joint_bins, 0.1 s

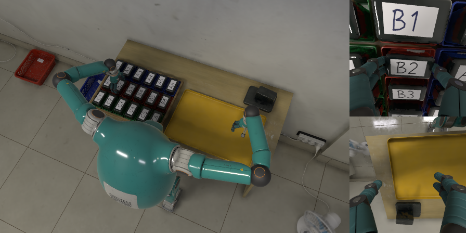R joints 14 100 -1 115 98 -86 -61, 350 -444 213, 0 -1 -100, 0 100 -1, 111, tips 0 -65 145, 12 63 147, -12 64 146. L joints 61 83 -68 100 -94 66 32, 428 403 53, 0 -1 -100, 100 -1 0, 92, tips 0 58 146, 12 -51 146, -12 -52 146. Torso joints 466. Base. Camera -327 -438 1753, 36 22 -90, 40 -91 -6

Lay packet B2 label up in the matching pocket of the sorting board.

127 128 128 128 128 128 128 225 128 128 128 128 128 128 128 128 128 128 128 128 128 128 128 128 183 128 131 128 128 125 128 128 125 128 128 128 128 128
